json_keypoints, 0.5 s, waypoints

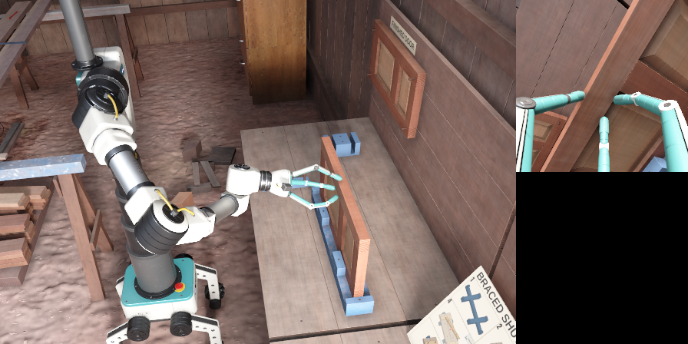R 663 -250 1019, 97 -1 -25, -25 1 -97, 46, tips 0 -37 199, 22 15 198, -19 15 198. Base. Camera 379 -1345 1972, 4 79 -62, 99 -9 -5
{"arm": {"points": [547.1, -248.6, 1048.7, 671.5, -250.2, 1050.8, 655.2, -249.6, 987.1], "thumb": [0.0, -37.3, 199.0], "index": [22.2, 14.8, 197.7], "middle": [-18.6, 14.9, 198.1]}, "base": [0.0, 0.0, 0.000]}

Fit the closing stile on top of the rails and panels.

{"arm": {"points": [547.0, -248.9, 1048.2, 669.3, -250.4, 1042.0, 657.1, -250.0, 994.6], "thumb": [0.0, -26.3, 198.0], "index": [23.1, 15.5, 198.0], "middle": [-13.4, 6.0, 195.2]}, "base": [0.0, 0.1, 0.000]}
